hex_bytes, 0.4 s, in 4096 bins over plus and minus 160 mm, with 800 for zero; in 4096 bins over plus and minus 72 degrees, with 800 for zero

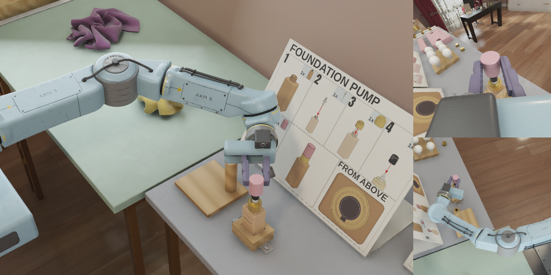R 102 831 766, -3 9 -100, -100 1 3, 28. Camera 1001, -1 68 73, 100 1 0

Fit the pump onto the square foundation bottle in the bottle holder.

7CD80B8058007FA800FFF
